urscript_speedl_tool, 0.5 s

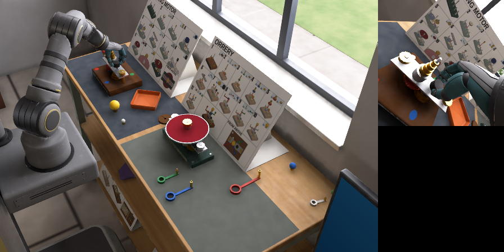R -298 944 1451, 0 100 0, 84 0 54, 20, tips 13 23 104, 20 56 105, 5 55 105. Base. Camera 1043, 0 66 75, 100 0 0

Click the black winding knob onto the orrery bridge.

speedl(in_tool([0.000, 0.001, -0.009, 0.00, 0.00, 0.00]), a=5)
rq_move(239)
set_thumb([0.000, 0.000, 0.000])
set_index([0.000, 0.000, 0.000])
set_middle([0.000, 0.000, 0.000])
set_base([0.000, 0.000, 0.000])
